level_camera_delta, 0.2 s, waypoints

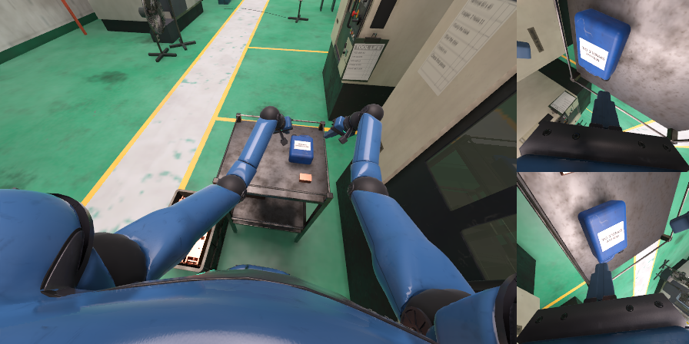R 338 590 628, -36 84 41, -87 -46 19, 0. L 143 588 657, 44 76 49, -89 43 14, 0. Camera 1616, 0 82 57, 100 0 0

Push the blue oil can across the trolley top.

R500541500 L500541500499500501500
